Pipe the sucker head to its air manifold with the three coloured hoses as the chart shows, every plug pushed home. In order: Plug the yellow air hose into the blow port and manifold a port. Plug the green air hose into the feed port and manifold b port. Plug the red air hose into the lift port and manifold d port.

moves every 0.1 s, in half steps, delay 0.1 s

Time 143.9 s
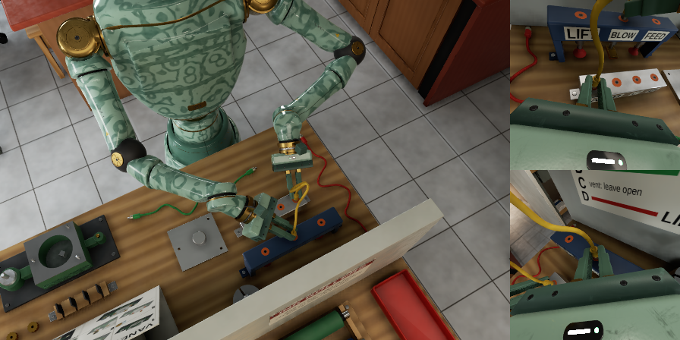C563 R515768338582551474470500405013e408747386 L519783372511555417401500487012e561742470

R499502498501500502500 L500498500502500501500
R499500498
L500496500
hold
hold
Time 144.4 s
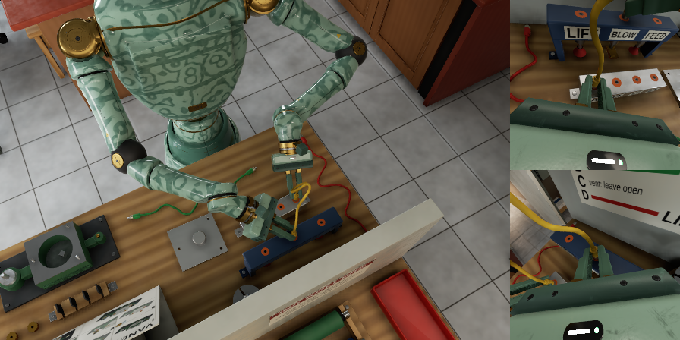C563 R515768338581553475470500405013e408746386 L519783372511557418401500487012e561741469

R498510499500500500500
R498520499
R499528498
R499536498
R499538498502500508500
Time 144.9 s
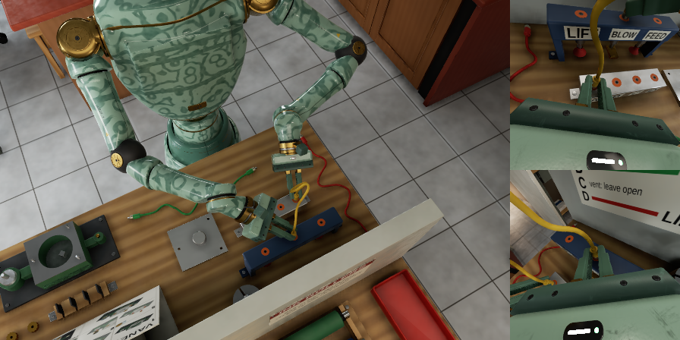C563 R515768338582551474470500405013e407747386 L519783372511557418401500486012e561741469

hold
R499536498503500511500
R499534498504500513500
hold
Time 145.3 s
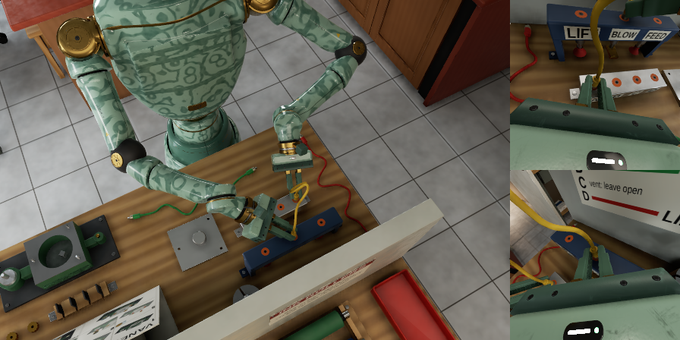C563 R515768338582551474470500405013e407747386 L519783372511557418401500486012e561741469

hold
hold
R499532498
R499522498502502506500
R499512498501502504500
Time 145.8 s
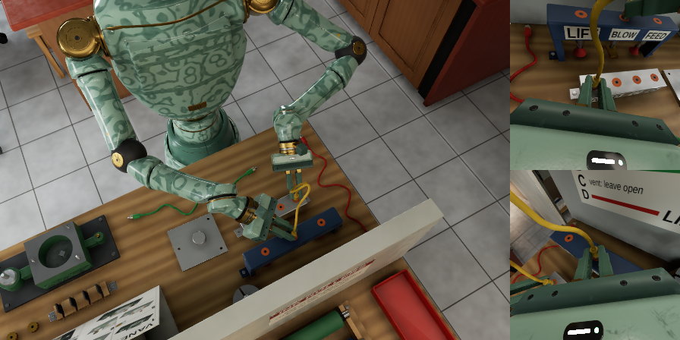C563 R515768337581552475470500405013e408746386 L519783372511557418401500486012e561741469

R499504498501500502500
R499498498
hold
hold
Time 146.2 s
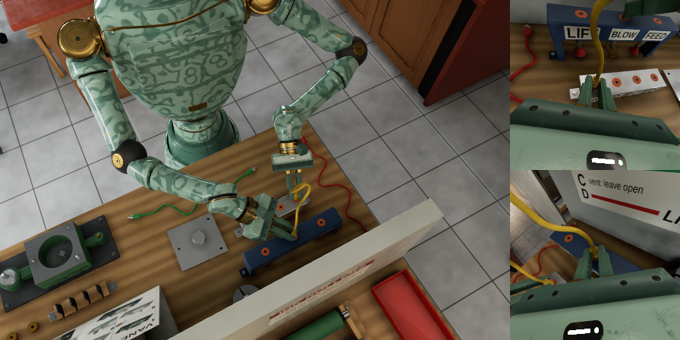C563 R515768337581553475470500404013e408746386 L519783372511557418401500487012e561741469

R498498501499500498522 L500496500498500499522
hold
hold
L499504502
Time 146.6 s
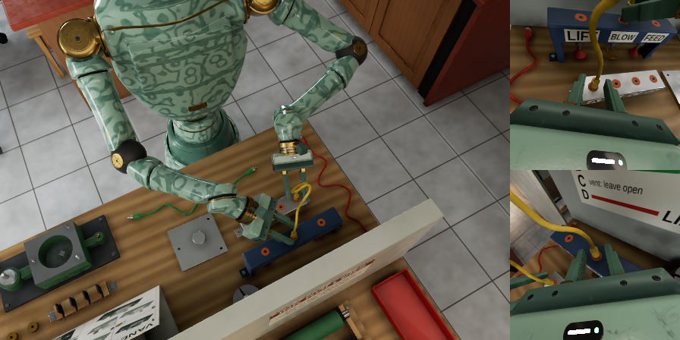C563 R515768337581553475470500404035e407746386 L519782371511556418401500487034e561741469

R500500500
R490496503502500506500 L498496513507500502500
R477488507505500515500 L496488528518500505500
R466484510504500522500 L493482540526502505500
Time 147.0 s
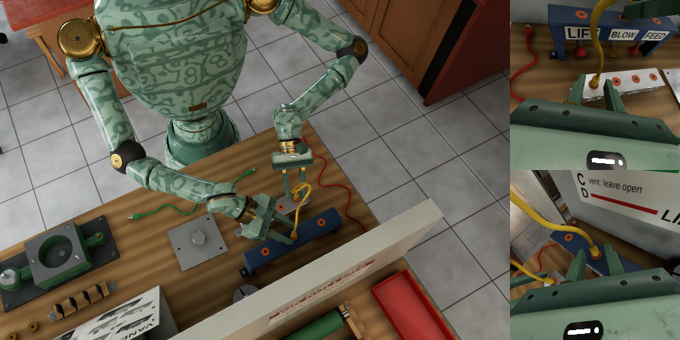C563 R513767338578557476470500405035e406745384 L519782374510561422401499487034e563739470

R460482514505500524500 L492484544528504502500
R454482514506500525500 L494490542529504500500
R449482518506498527500 L494494535532506496500
R439482521504496528500 L494498527533508492500
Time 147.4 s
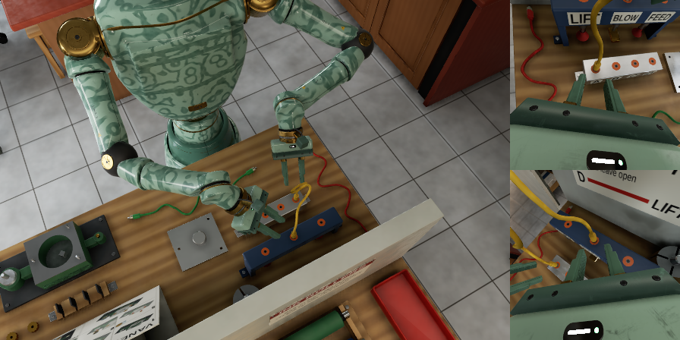C563 R504764341568570478470499405035e403742381 L517779382508575434401501489034e565734469

R432484523505494530504 L493502519534512490504
R425492523504490532500 L488502510534516488500
R419500522502488533504 L483502505531518486504
R414508520502486533500 L476502505529520487500e483482445
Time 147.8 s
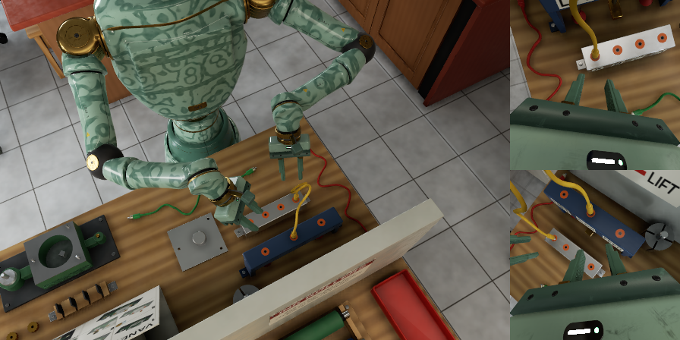C563 R487761346550585483477494403040e394736376 L515779386510589456401512503040e563730459

R410514515502486535500 L469500509528522487500
R408522513502486535500 L462500514528524489500
R408524513502486533504 L459500517528524489505
R408526515502488533500 L459498517528524489500
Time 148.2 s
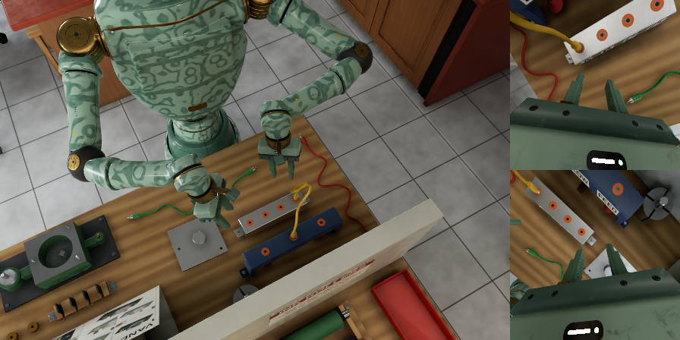C563 R467765349529595488489491401044e384732373 L508780388512596473405518524045e558726448

R409526517502488535500 L459496517528522489500
R409522517500488535500 L461494516528522487500
R408518520500488535504 L464492513528522487503
R408514520502488533500 L465492509528520487500
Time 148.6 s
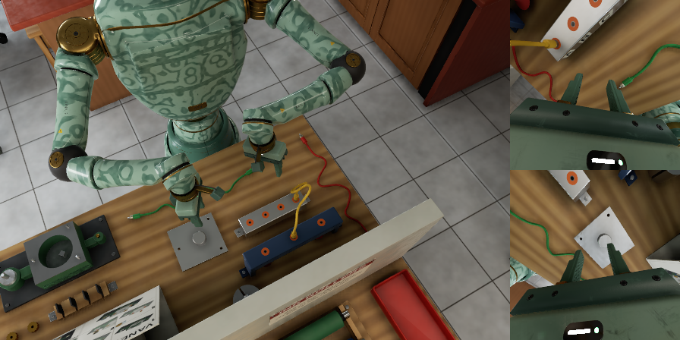C563 R450770352508599489499490401048e377729372 L500779391517598489412520542048e553723439

R410514519502488533500 L463492509528520489500
R409514517502488533500 L464494511528522489500
R411516517502490535500 L466498512528524489500
R413520516502490533500 L469502516528524489500
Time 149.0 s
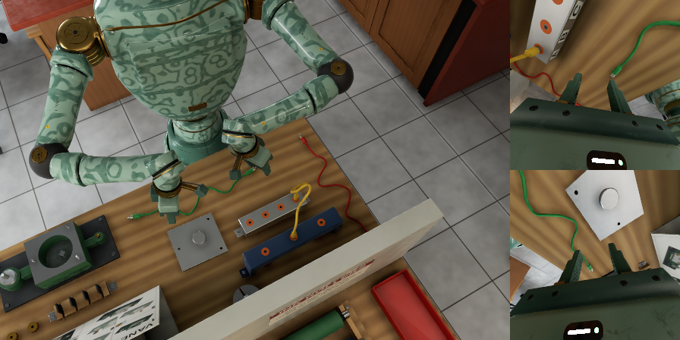C563 R430773356486598490510491401048e368723372 L493778393525597507422517560048e543717427

R414524514502490533500 L474508516526524490500
R419530514502490533500 L477516515526522490500
R421534516501490531500e479506506 L481522514528522489500
R426536516500492529500 L483524513526522490500
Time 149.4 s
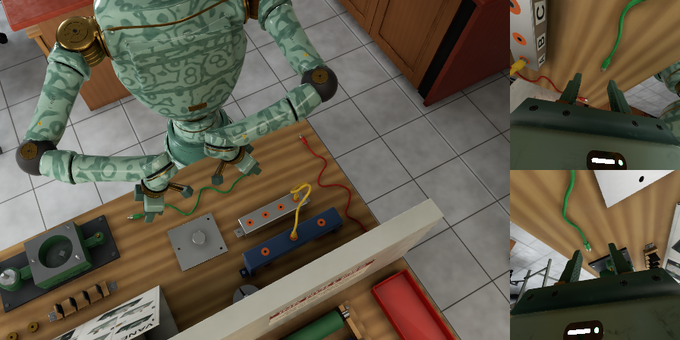C563 R412778359463592488520496402048e362720372 L487780396536591521435508575048e532716420

R432534517500492527500 L487524512524520491500
R453524512500494521500 L492518509517514493500
R481510506 L497508505
hold
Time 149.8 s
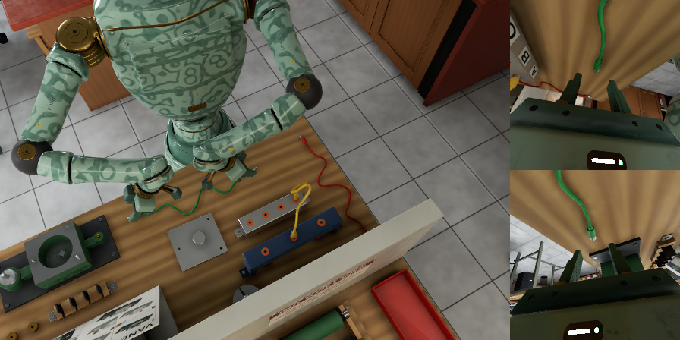C563 R400785362449585486525500403048e358722373 L485785398544585530445499584048e522718415

hold
R501502502500500500483 L501502502500500500484
R502514501500502500500 L505514503500498500500
R507526502500504500478 L508526506498498499494
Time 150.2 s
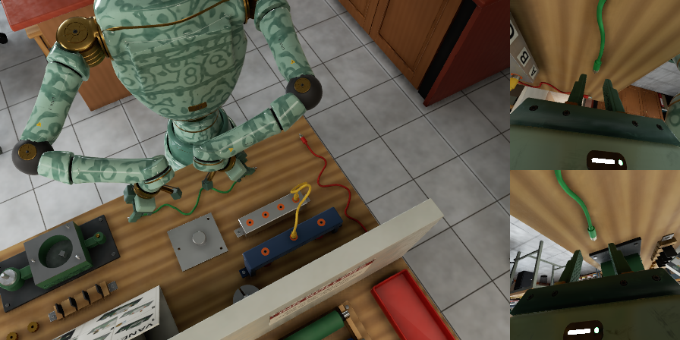C563 R400785362449585487525500403034e358722373 L485785398544585530445499584032e522718416

R507530502502504499500 L508532506498498499500
R504530501500504500500 L504532505500498500500e501534510
R502528501 L501526502
R501524502 L501522502
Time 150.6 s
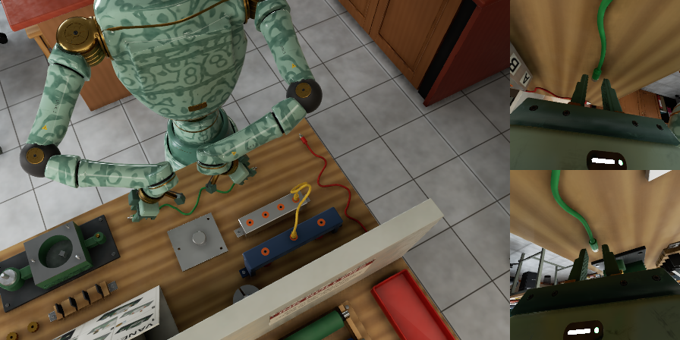C563 R401792362448585488522500402026e360727374 L487792399544585530444500583026e523724417

R500518500 L501518502
R500514500 L500514500
hold
hold
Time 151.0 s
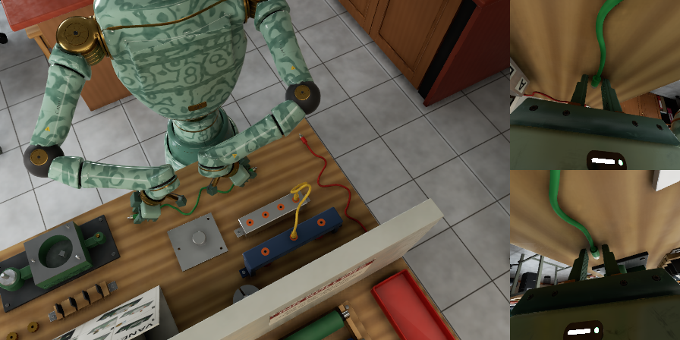C563 R401795362448584488522500402026e361729375 L487795399544585530444500583025e522727418

R500506500501500498474 L500506500500500500475
hold
hold
hold
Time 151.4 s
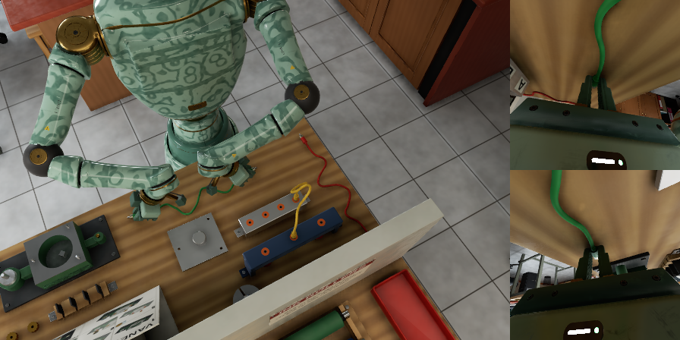C563 R401795363448585489522501402012e361730375 L487795400544584530444500583012e522727418

R501502496499500498500 L501502496496498501500
R512480490500502487500e484498503 L500484487485494507500
R524454482503506476500e474488504 L499462477474488512500
R532440482506506471500 L499448477471486515500
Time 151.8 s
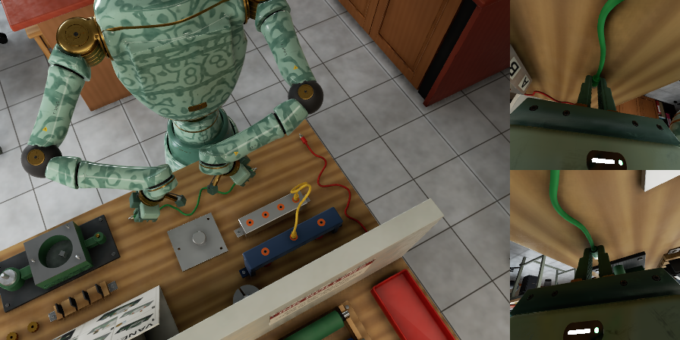C563 R403792361454588490521500402012e360730375 L487793398540588525441504581012e524727418

R538438480505506469500 L502448479469486516500
R547446475505506469500 L506456477469486516500
R554454471508506470500 L509462474469486516500
R562460469508504470500 L511470474469486516500e543508531
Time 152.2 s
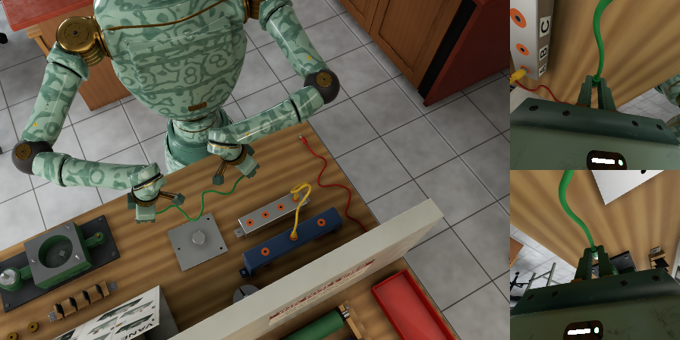C563 R414779355477597497515501401012e357725375 L487782392526596505431515570012e537721424

R567464467505504469500 L513476475469486516500
R571468466505504467500 L516482476469486516500
R573470465503504468500 L519488473469484514500
R575474465503504468500 L521494473469484514500
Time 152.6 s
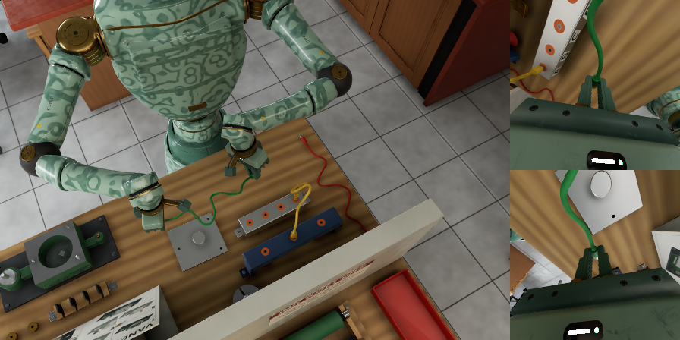C563 R427772348498600501513502401012e361725374 L490778387516598487422521559012e543724429

R576476467503504468500 L522494475469484514500
R576476469503504468500 L522496475469484514500
R577476470503504468500 L523496474469484516500
R577478470502502466500e542522502 L523494474469484516500
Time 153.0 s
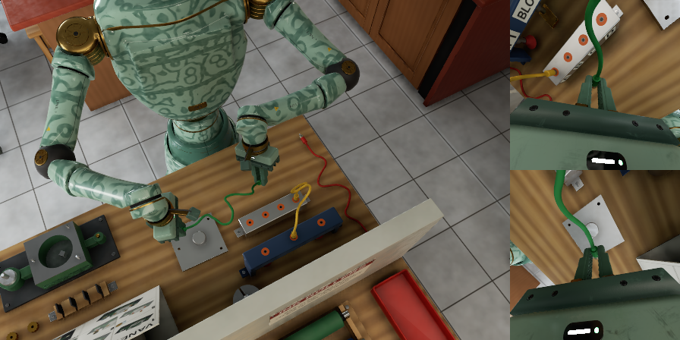C563 R446766339525597504510502400012e372728373 L495777380507593463412524541012e551730441

R577478472500502466500e543524504 L523494474469482514500
R578478474500504466500 L522492477469482514500
R578478476500504466500 L521490479469484514500
R578478476500504466500 L521490479469484514500
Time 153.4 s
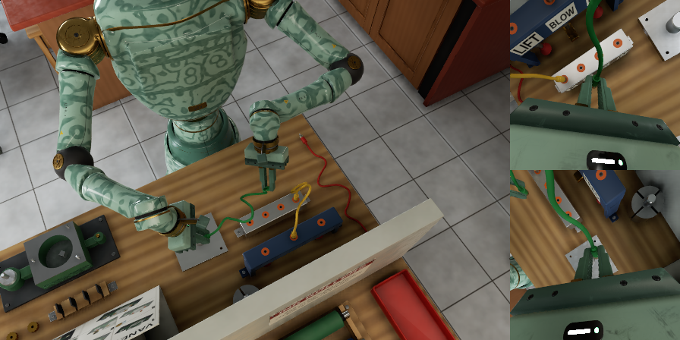C563 R461762334545589505508501400012e379732373 L500775375504584446406521526012e555734447

R577480479500504466500 L519490480471482513500
R576484483500504466500 L517492480471480513500
R577490485500504466500 L515494481471480515500
R576498489500506466500 L516500483471480515500
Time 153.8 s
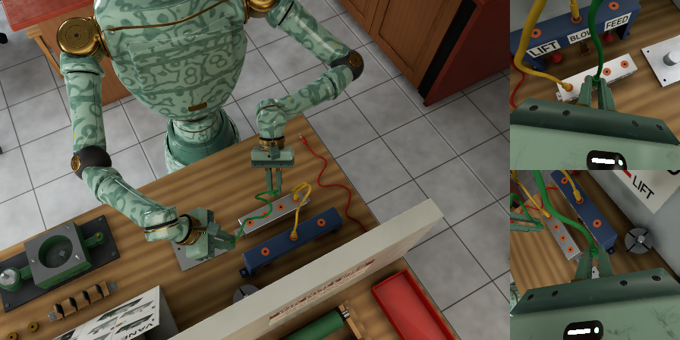C563 R478758329566575504506500400012e389734374 L504774370505570429401515508012e557739455

R574504494500506466500 L518504482473478514500
R569512500501506468500 L514510485475480514500
R559516501500506473500 L512510490477482513500
R536512502501504483500 L507506496486488508500
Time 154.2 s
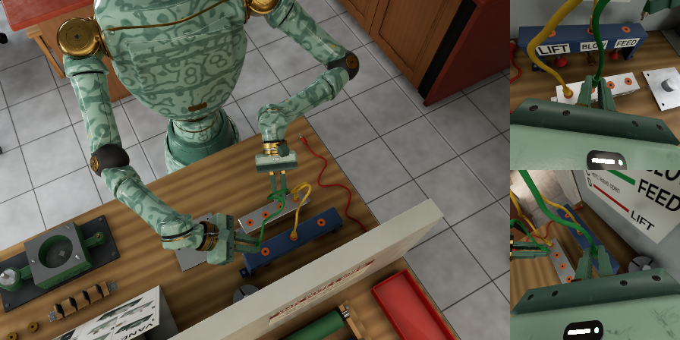C563 R493760328582557502502500400012e398739378 L507775366510556418400503491012e555745460

hold
hold
hold
hold
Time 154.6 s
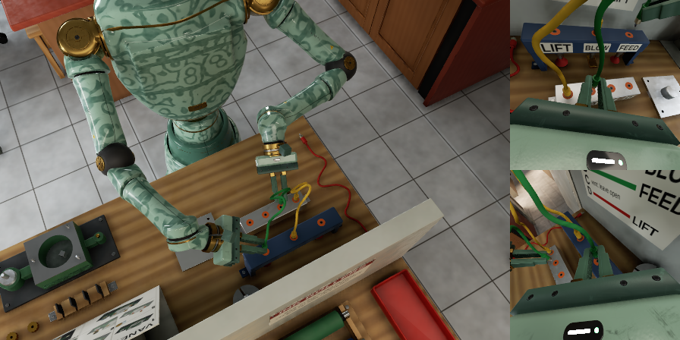C563 R496761327585553501501500400012e401741380 L508776366511553416401500487012e554748462

R501500504
R501498504
hold
hold
hold
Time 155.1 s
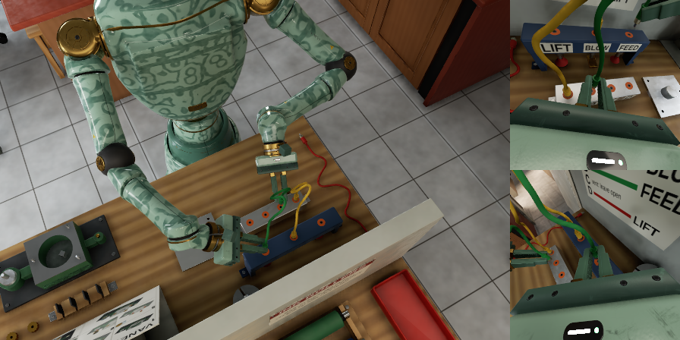C563 R496761328585553501501500400012e401741380 L508776366511553416401500487012e554748462

R501504502 L500508500
R501512502 L501516502
R501516502 L501518502
R501516502 L501520502
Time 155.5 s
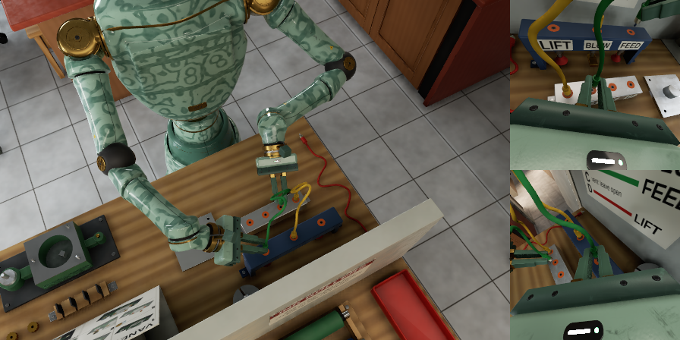C563 R496763328585553501501500400012e401741380 L508778366511553416401500487012e554749462

R500516500 L498518501
R500514500 L498514501
R500512500 L500512500
R501512502 L501512502
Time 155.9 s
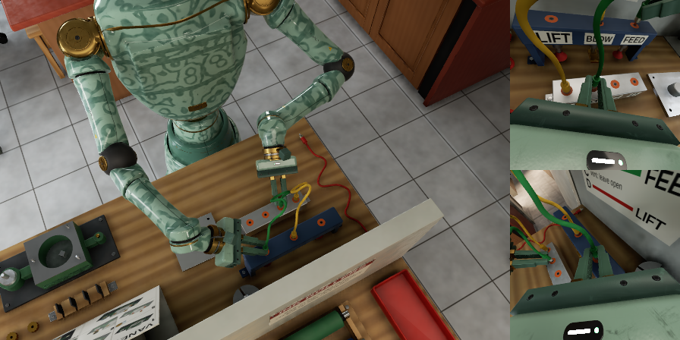C563 R497766328585553501501500400012e402742381 L508781366511553416401500487012e553750463

R501512502 L501512502
hold
hold
R500520500 L500520500504500501500
R501528502 L500528500506500500500
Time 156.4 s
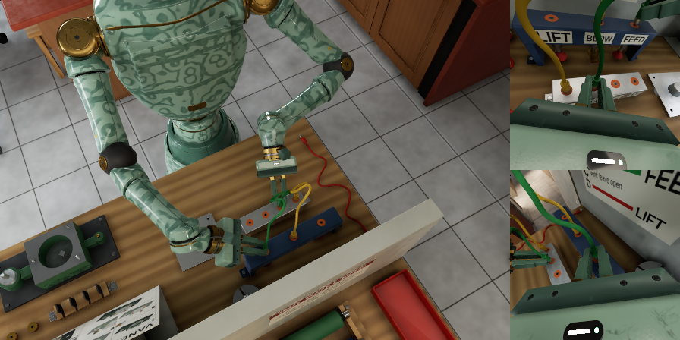C563 R496766328585552500501500400012e402743382 L508782366511552415401500487012e553751463

R501536502 L502534499
R502540501 L502540499
R502540501503498510500 L502540499511500503500
hold
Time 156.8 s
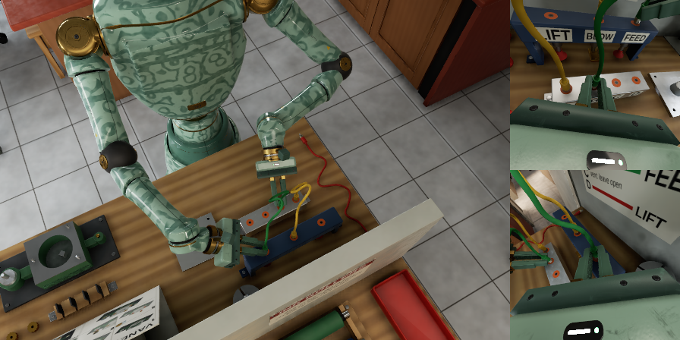C563 R496768328587550500500499400012e403744382 L508783366512551415401501487012e552752464

R502532501502498512500 L502532499513500502500
L502532499514500504500
hold
R502530499 L500530500
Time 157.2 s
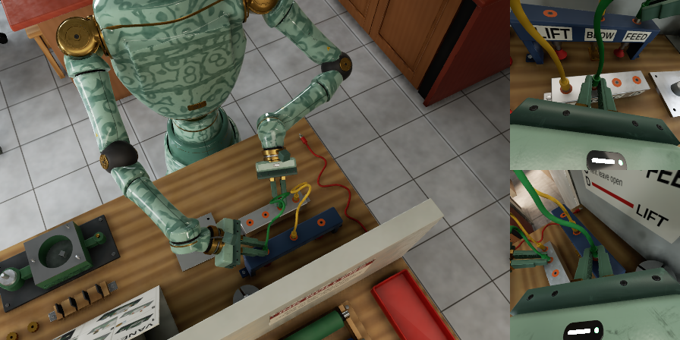C563 R496768328586552500500499400012e403743382 L508783366512552416401500487012e552751463

R502520501502498508500 L500520500509500502500
R501510502502500506500 L500510500506500500500
R501504502501500504500 L500502500e505490494
R501498502502500501500 L500498500
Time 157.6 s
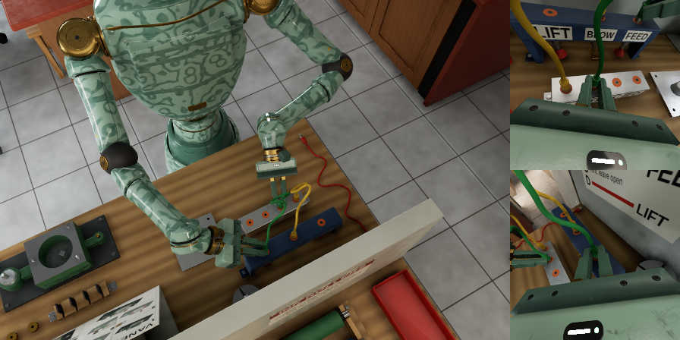C563 R496768328585553500501499400012e402743382 L508783366511553416401500486012e552751463

L500496500500500500500
hold
R501496502
hold
R501498502500498500522 L500496500500500500522
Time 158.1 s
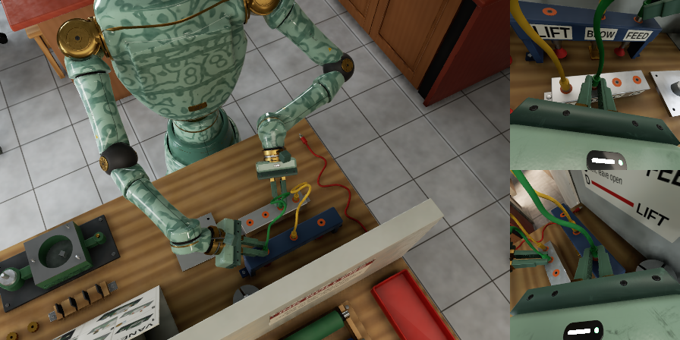C563 R496768328585553501501500400012e402743382 L508783366511555417401500487012e553750463

hold
hold
hold
R496498499 L500500506
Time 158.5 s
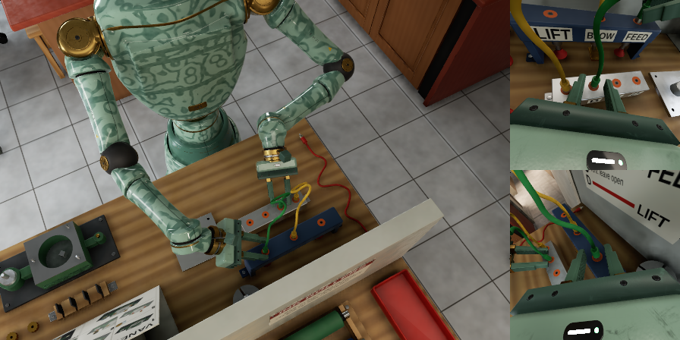C563 R497768328585553501501500400034e403742382 L508783366511555417401500486034e553750462

R477488501500500506500 L496488528509500502500
R454478501498500513500 L492476550517502501500
R440472502499498517500 L490476555522506496500
R436470503502498520500 L491482545526510488500
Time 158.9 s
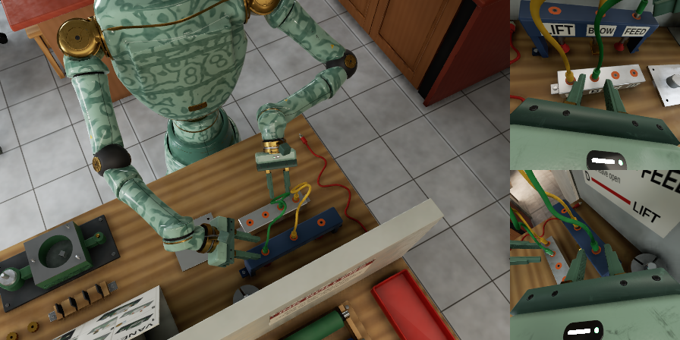C563 R490764328581559501501500400034e398742380 L507780373510561422401501488034e555748464

R442472503502500520500 L494490523524516482500
R451476504503500518503 L495496506521520479503
R457478511505500515500 L497496497520522477500
R463482515504502513500 L494494494516526476504e500474466
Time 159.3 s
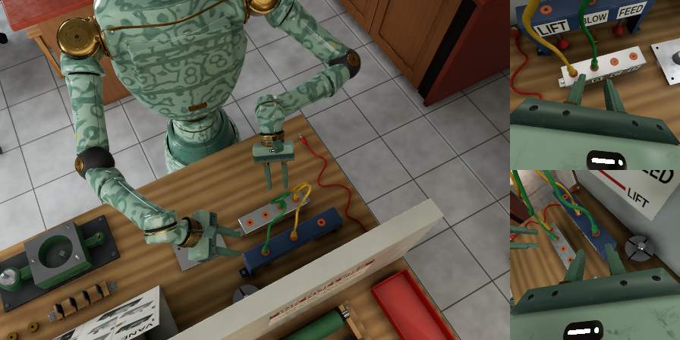C563 R478759329572569502501502400037e389739377 L506778377510572431401516502037e556744461

R466486519507502515500 L489490491514528477500
R469490522507500515503 L489486491513528479500
R472494525507500515500 L488482493509530481500
R473496529507502515500 L484482496509530481504
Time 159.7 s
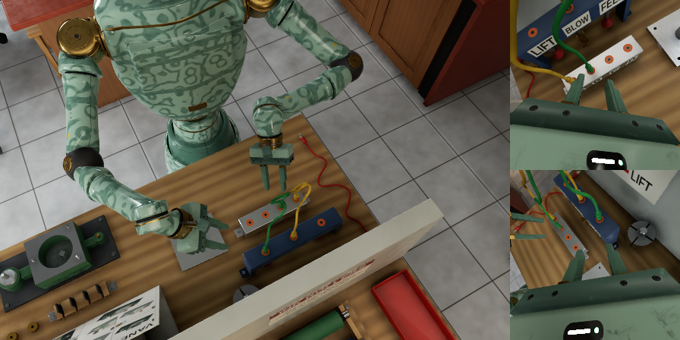C563 R471756333564576504499506400040e383736375 L504775375509577437408531525038e556739454

R472498532507504517500 L480480498507530483500
R473500533509504516503 L480478498507532483500
R473500533509504516500 L484478501507532481500
R473500533507504515500 L485478500507530481503
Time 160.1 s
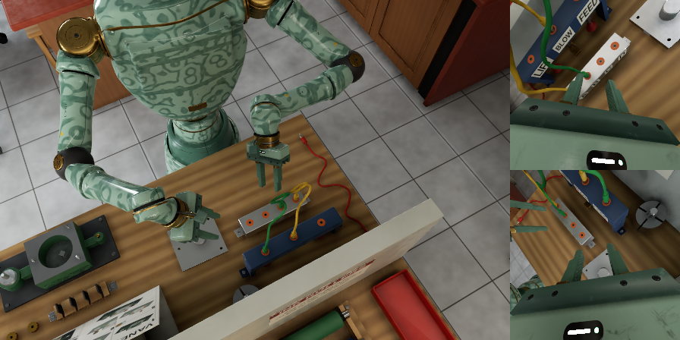C563 R465756340555583507495511401043e378734374 L500771374505579439422541548042e556735450

R473502533507506515500 L485480498507530481500
R471504534508506514504 L488484493506530479500
R473504533508508514500 L491486490508528479500
R472504532508510512500 L492486488508528479503
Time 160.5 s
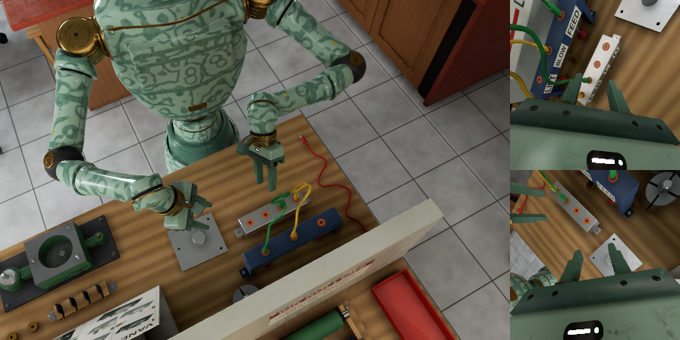C563 R459756347546588509489516402047e373731373 L497767373504582442442549566045e555730446

R473506533506510513500 L493490485508528479500
R473510533506510513500 L495494485508528479500
R474512533507510510500 L498496486509530481500
R474514533507512510500 L499498490507530481500
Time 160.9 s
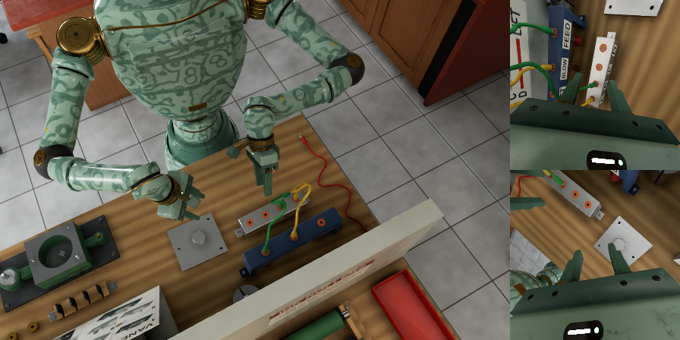C563 R453758354538592510479519404047e368729373 L496765370505585447467552579048e553726440

R474516533505512509500 L501502498507530481500
R474518533505512509500 L503506503505532482500
R474520531504512507500 L506508513502532480500
R475522528504512505500 L509508524502530480500
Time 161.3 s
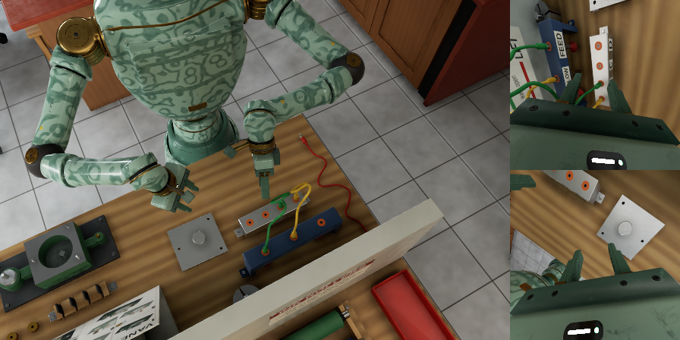C563 R447762361533594510469521407047e363729374 L496766369505586450494551586048e553724439

R475522527504512505500 L510508534502530480500
R475520527503512503500 L511510543500532479500
R477520526503512503500 L511512551498532480500
R477520526503512503500 L512510559498530480500
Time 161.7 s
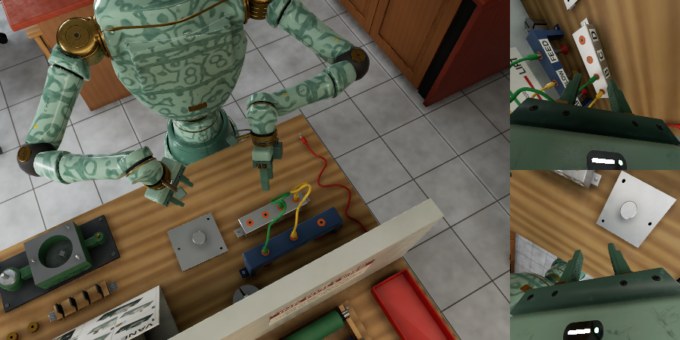C563 R442767367531595508459521411047e357730376 L499768377506586449523549584048e556724444

R476518524502510501500 L511508564501530481500
R478516523502510501500 L508506562499528484500
R486510515 L503502539499516490500
R495504506500502500500 L502500514
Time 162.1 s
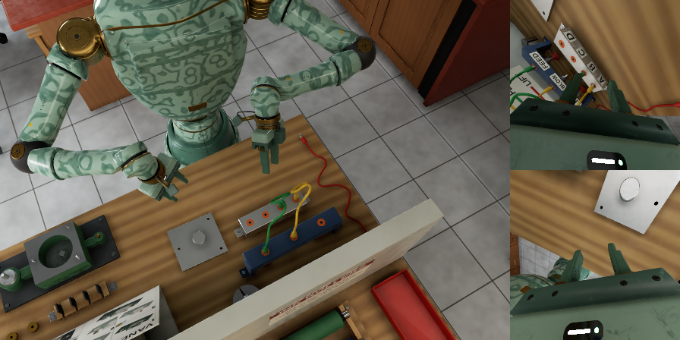C563 R437771372530595508452522415047e350731379 L501770391506584446547545576048e562724454

L500500500502500499500
hold
R500498500
hold
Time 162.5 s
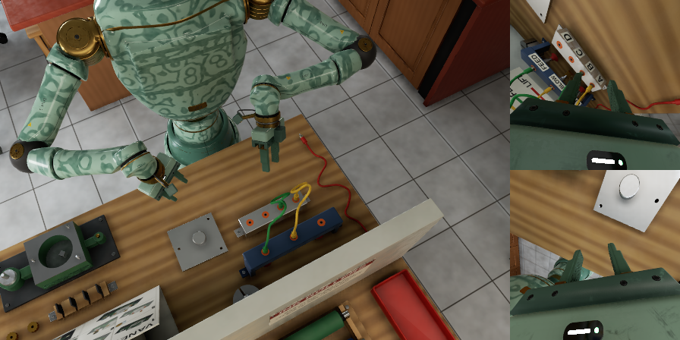C563 R437771372531595508452522415047e350731380 L501770391506584447547545576048e562724454

hold
hold
R499498498
hold
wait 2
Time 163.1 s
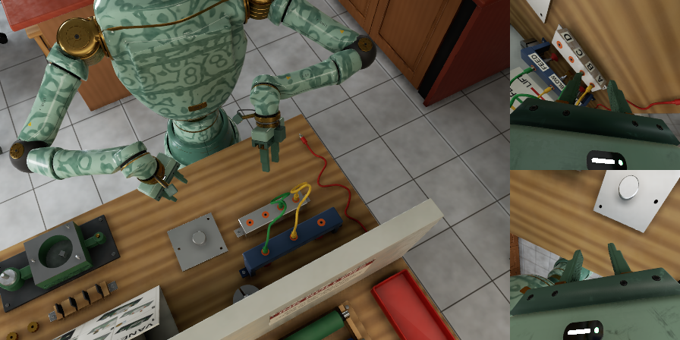C563 R437771372531595508452522415047e350731379 L501770391506584447547545576048e562724453

B500503500
B501510500
B503521500
B504533500
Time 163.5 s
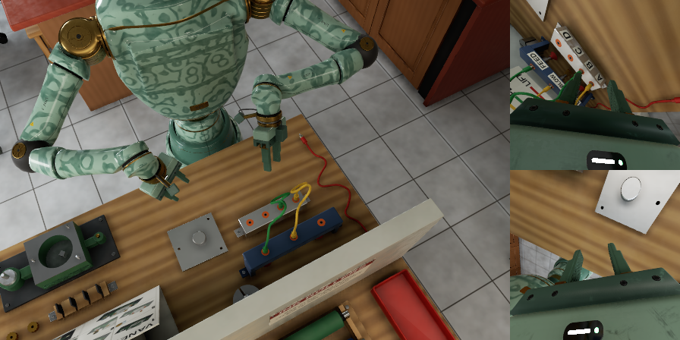C563 R439771372531595508452522415047e352731380 L503770391506584447547544576048e564724454

B505542499
B507549499
L501500502 B507554500
B507557500
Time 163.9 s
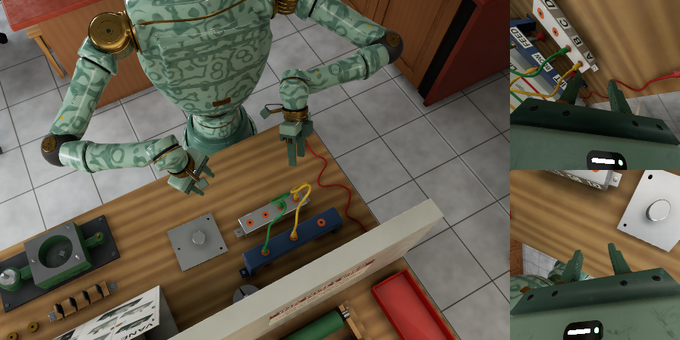C563 R458771377531595508452522415047e369731384 L523770396506584447547545576048e581724457

B507558499
B507556499
B507551500
B506543500
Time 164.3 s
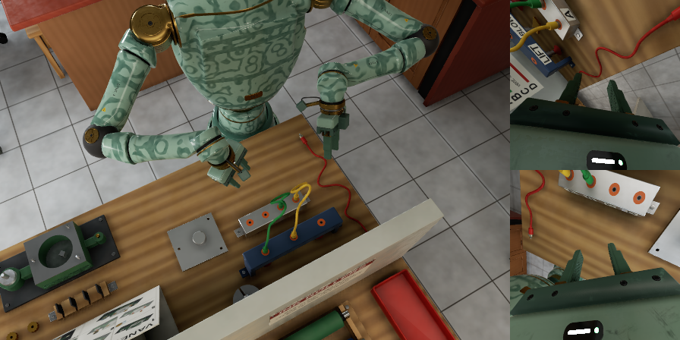C563 R483771382530595507451522415047e394731390 L548770401506584447547545576048e606724463

B504535500
B503525500
B502514500
hold
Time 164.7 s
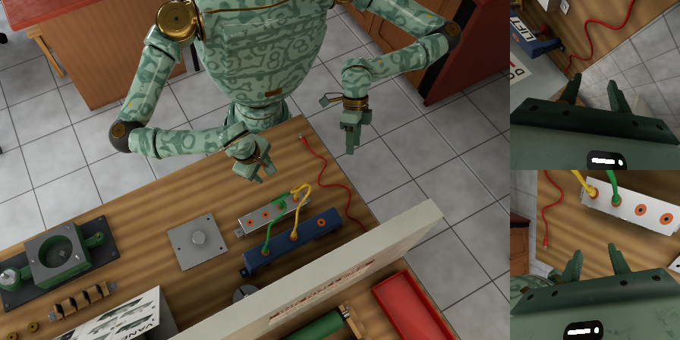C563 R497771385530595507451522415047e409731393 L561770404506584447547545576048e621724466

hold
hold
hold
hold
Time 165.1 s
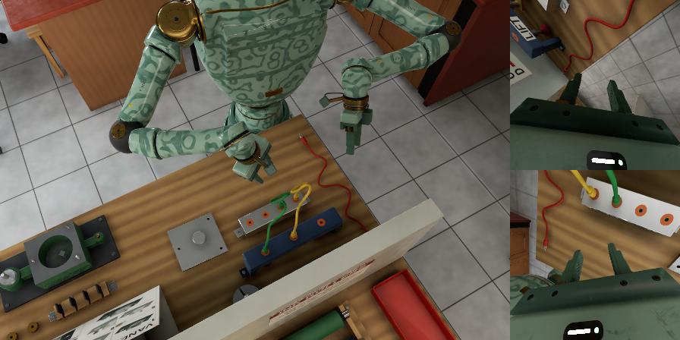C563 R497771385531595507451522415047e410731393 L561770404506584447547545576048e622724467

hold
hold
R514506512504504507500 L505502474503504495500
R528512523508508514500 L509508447505510490500
